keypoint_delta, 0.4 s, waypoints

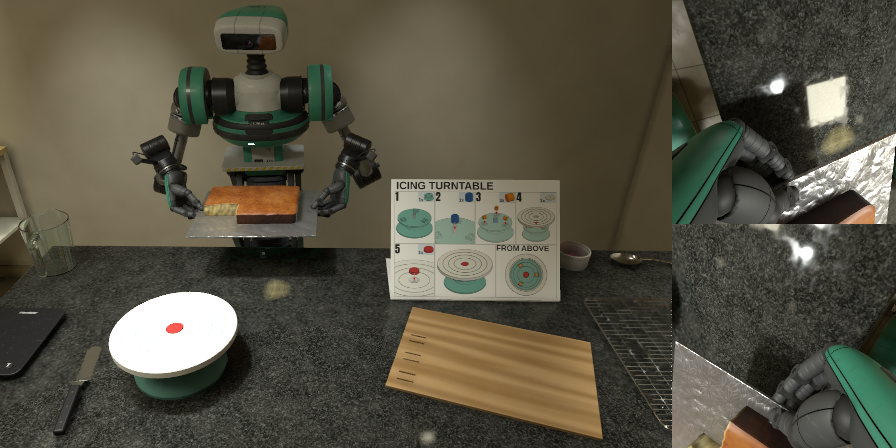R -373 636 1263, 89 23 -40, -32 93 -17, 0, tips 16 43 123, 20 58 126, 5 54 126, -12 50 121, -28 52 109. L -58 637 1268, -81 21 -55, -32 -94 11, 0, tips 15 -41 124, 20 -56 126, 5 -52 125, -12 -49 121, -28 -52 109. Base. Camera 787, 0 48 88, 100 0 0

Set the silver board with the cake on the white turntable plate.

R452484442502500505503500505t500526486i499480492m499492495r500495498l501498499 L452483452501501497502501497t499471486i499521490m499507497r501505498l500500500 B500500500
